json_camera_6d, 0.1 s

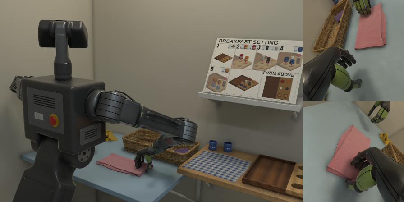R -47 348 1536, -12 95 29, -83 -26 50, 40, tips 15 18 124, 21 73 125, 4 74 125, -13 73 122, -27 75 109. L -358 235 1714, -1 97 23, -100 -2 3, 46, tips 15 -16 125, 21 -77 125, 4 -77 125, -13 -78 122, -27 -79 109. Base. Camera 707, 2 -97 -23
{"right": {"position": [-0.047, 0.348, 1.536], "rotation": [-0.550, 0.182, -0.815, -0.826, -0.261, 0.500], "gripper": 0.040, "thumb": [0.015, 0.018, 0.124], "index": [0.021, 0.073, 0.125], "middle": [0.004, 0.074, 0.125], "ring": [-0.013, 0.073, 0.122], "little": [-0.027, 0.075, 0.109]}, "left": {"position": [-0.358, 0.235, 1.714], "rotation": [-0.033, 0.225, -0.974, -0.999, -0.017, 0.030], "gripper": 0.046, "thumb": [0.015, -0.016, 0.125], "index": [0.021, -0.077, 0.125], "middle": [0.004, -0.077, 0.125], "ring": [-0.013, -0.078, 0.122], "little": [-0.027, -0.079, 0.109]}, "base": [0.000, 0.000, 0.000]}

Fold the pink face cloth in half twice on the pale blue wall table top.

{"right": {"position": [-0.047, 0.351, 1.537], "rotation": [-0.552, 0.181, -0.814, -0.824, -0.264, 0.501], "gripper": 0.032, "thumb": [0.015, 0.023, 0.124], "index": [0.021, 0.068, 0.125], "middle": [0.004, 0.069, 0.125], "ring": [-0.013, 0.068, 0.122], "little": [-0.027, 0.070, 0.109]}, "left": {"position": [-0.358, 0.235, 1.714], "rotation": [-0.033, 0.225, -0.974, -0.999, -0.017, 0.030], "gripper": 0.046, "thumb": [0.015, -0.017, 0.125], "index": [0.021, -0.078, 0.126], "middle": [0.004, -0.078, 0.125], "ring": [-0.012, -0.078, 0.121], "little": [-0.027, -0.079, 0.109]}, "base": [0.000, 0.000, 0.000]}
